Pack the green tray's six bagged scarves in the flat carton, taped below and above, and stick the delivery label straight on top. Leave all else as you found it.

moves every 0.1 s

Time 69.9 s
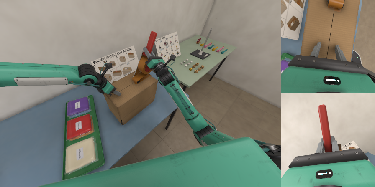C549 R506569398451460577569536563022e584637293 L462615351537586534566501425049e366535289 E489549

R491503492 L496486500501507496500e492499491
R488503489 L492486505503514492500
R489502488 L489492508504520489500
R489502489 L487497510505522487500
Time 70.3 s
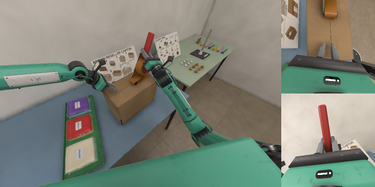C549 R502569394451460577569536563022e581639291 L459611354555579526547496412020e360540283 E489549

R489502490 L487499510505522487500
R490503489 L487499510506523486500
R490502489 L487498509506523486500
R490503489 L488500508506521487500
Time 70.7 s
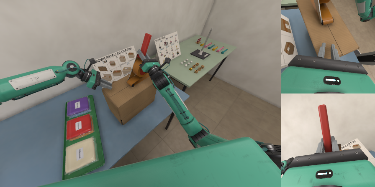C549 R498569390451460577569536563022e577641289 L453610358576565509515497401020e355560279 E489549

R490503490 L489504507505519489500
R490503490 L494511504503512493500
R490502489 L499515501502505497500
R488503486 L501511499
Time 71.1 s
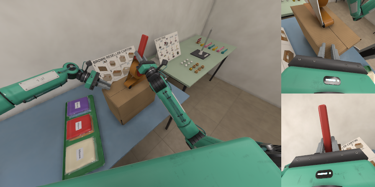C549 R493569386451460577569536563022e573643287 L450614360582557500500500400020e358570280 E489549

R485503485
R483504485
R483503486 L500506500
R483503485
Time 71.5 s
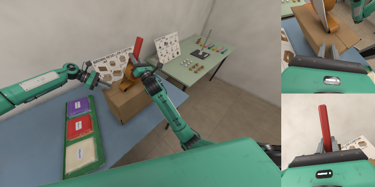C549 R486569380451460577569536563022e566646284 L450614361583556500500500400020e358571281 E489549

R484503485
R484503485
R484503485
R484503485
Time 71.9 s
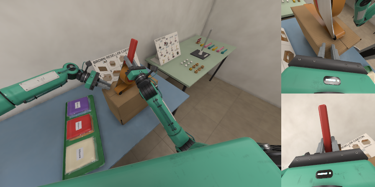C549 R479569374451460577569536563022e559648280 L450614361583556500500500400020e358571281 E489549

R484504485
R484504485
R484503485
R483503484
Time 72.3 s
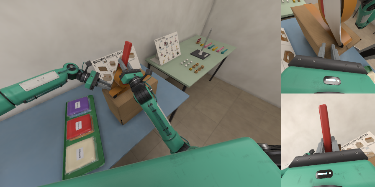C549 R473570368451460577569536563022e552650274 L450614361583556500500500400020e358571281 E489549

R483502484502500497500
R481495482506500494500
R480487481509500490500
R479483481510500489500e509493524
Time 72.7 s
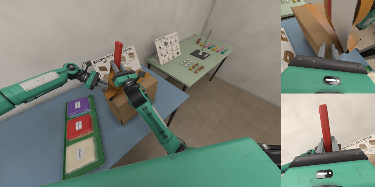C549 R464566360447459574572525565022e548650274 L450614361583556500500500400020e358571281 E489549

R480481480510500489500e507491526
R480481479510499490500
R481481480509499491500
R488487488
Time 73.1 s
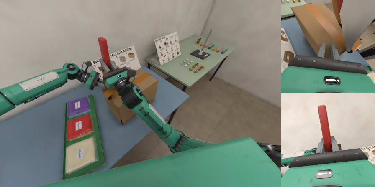C549 R456559352441457569574505567022e549646283 L450614361583556500500500400020e358571281 E489549

R497495496502500498500
R501498499
hold
hold
hold
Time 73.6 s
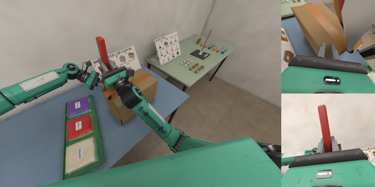C549 R455559352441457568574504567022e549645285 L450614361583556500500500400020e358571281 E489549

R501500500
R503501500
hold
R503499500
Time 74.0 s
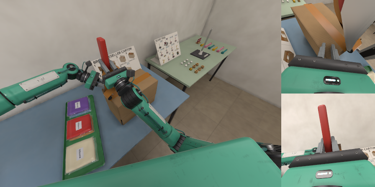C549 R456559352441457568574504567022e550646284 L450614361583556500500500400020e358571281 E489549

hold
hold
R485496486507500493500
R469494471513500485500
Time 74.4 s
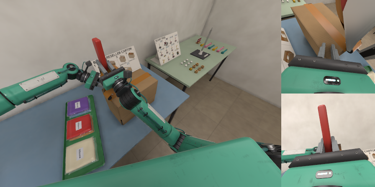C549 R451559348438457566574494567022e550645286 L450614360583556500500500400020e358571281 E489549

R460497462517500481500
R457502459519499480500e499482531
R456507458519499479500e496480533
R457511459520500478500e493477533
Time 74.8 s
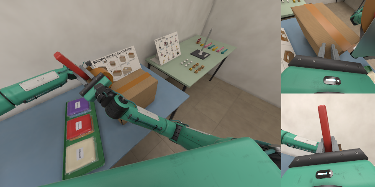C549 R432560331426462555567456560022e548638297 L450614361583556500500500400020e358571281 E489549

R460521461520500478500e494479528
R463531465520499478500e496482523
R466538468520499479500e496483520
R469541470519500479500e494483519
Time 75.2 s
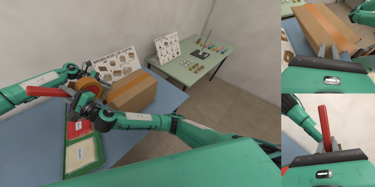C549 R416575316415473545547422541022e545631306 L450614361583556500500500400020e358571281 E489549

R478545478517500481500e498487514
R488544487514499484500e506492510
R500529499508499491500e512495508
R510511508e514495508
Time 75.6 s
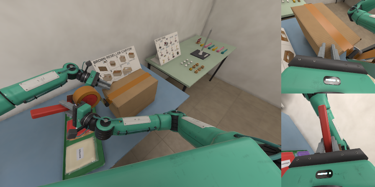C549 R412590312411481541532410528022e547629309 L450614361583556500500500400020e358571281 E489549

R514502511501500499500e516495508
R513501511
R508505506501500499500
R504510503
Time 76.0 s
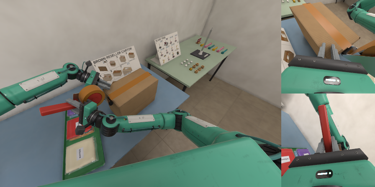C549 R416592316411481541532410529022e552629310 L450614361583556500500501400020e358571281 E489549

R502512502
R502512501
R502512501
R502511501
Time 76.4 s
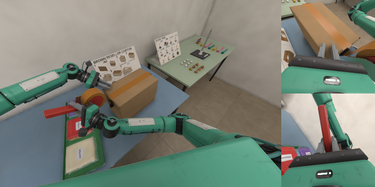C549 R416598316411482541532410529022e554632307 L450614361583556500500500400020e358571281 E489549

R502507501
R501502500
R495496494
R488488488
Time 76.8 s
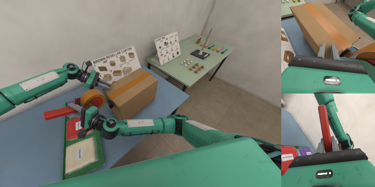C549 R414598314411482541532409528022e553633305 L450614361583556500500500400020e358571281 E489549

R485470486499500501500e474488510
R487454487498500503500e471482515
R490444489497500503500e470478518
R493444491497500503500e471478516
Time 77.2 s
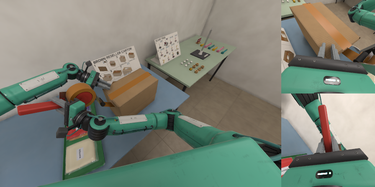C549 R409579309412480542536412532022e541627310 L450614361583556500500500400020e358571281 E489549

R497464495e482485510
R500487498e494494505
Re500498502
hold
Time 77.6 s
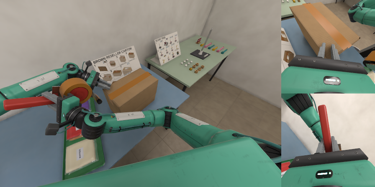C549 R408573309412479543537413533022e536623312 L450614361583556500500500400020e358571281 E489549

R504496502
R518485514499501501500
R534474528498503502500e525487519 L501502497499500502540
R543472536497504501500e533482523 L497482493497498502540e494486496
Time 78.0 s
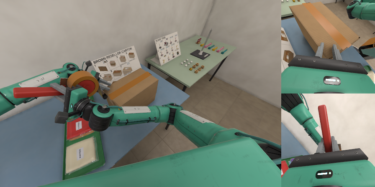C549 R418566317414479546540415535022e542621316 L450614360582557500500499400040e358571280 E489549

R546474538497505501500e537481521 L491460487494495501540e487475488
R546479537496506500500e540482518 L484454480486488499539
R547485538496507498500e543484514 L482466474476480497500
R548492540496508497500e546485511 L482476473471477495500
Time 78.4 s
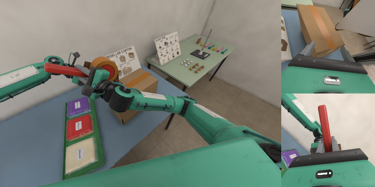C549 R438558334418482555543417537022e558614323 L443598351583555504522473406090e350561271 E489549

R549497542495508497500e548484508 L483482475470477495500
R549500542495508497500e548484504 L486490479469478495500
R550500542495509496500e548482502 L489499482468478494500
R550500541495509496500e545482499 L492510486468479494500
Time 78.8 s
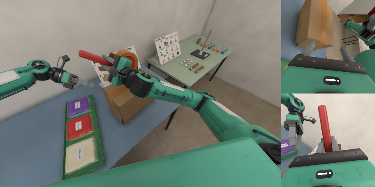C549 R459558352425491566544419539022e579608324 L436595343586551508545433441090e343556259 E489549

R549500541494510496500e544479499 L493518488468481494500
R549501542494510495500 L494523490468482494500
R550501541494510495500 L495524491467482495500
R550501541494511495500 L495524491467481495500
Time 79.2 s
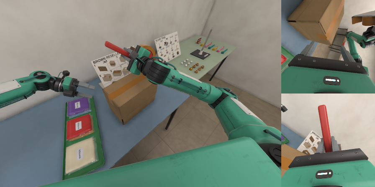C549 R481559370436502577546421540022e598599322 L434605339587548508549413494090e342557255 E489549

R551500541494511495500 L495524490467481495500
R550500540494511496500 L495525490467482495500e500501500
R550501540493511496500 L495525491467482495500e500499501
R550502541491511497500e523479494 L495525491467482495500
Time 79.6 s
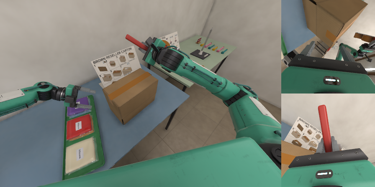C549 R502560388449513585549423541022e611591318 L431616335588546510536421549090e341557253 E489549

R549504539490511497500e520480495 L495524491467482495500
R547514536488511497500e516485494 L495524491467482494500
R542529532484510498500e512492494 L494525491468481494500
R534544525481508498500 L494525491467481494500
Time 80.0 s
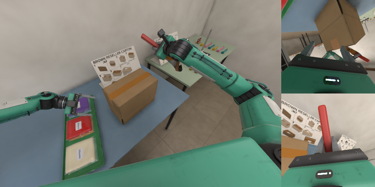C549 R522569403462532587555432549022e619585315 L428627331589544513510454588090e341558252 E489549

R527554518480506497500 L494525491467482494500
R520559512480504497500 L494525492468482494500
R516561508480504498500 L495523492470483494500
R515562506479504499500 L497513494481489496500
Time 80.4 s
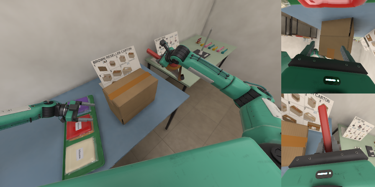C549 R530596409468557575558449564022e620587313 L426638328589543516483499599090e341560252 E489549

R514561506479504499500 L499504497
R514561507479505500500e489508505
R515560507479506501500e487509506
R515560506479507501500e484511507
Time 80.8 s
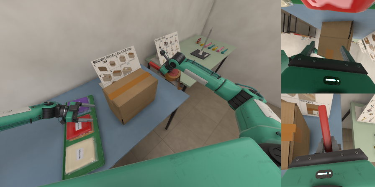C549 R536624413471577556564472572022e616592314 L426638328589543516482500598090e341560252 E489549

R514560505480508502500e481513508
R514559506480508503500
R513554505482508502500
R508532502489505501500
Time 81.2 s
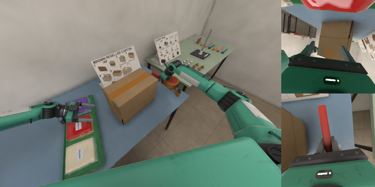C549 R541649415471589536573495568022e608598316 L426638328589543516482500598090e341560252 E489549

R502509499
hold
R500496498499500498500
hold
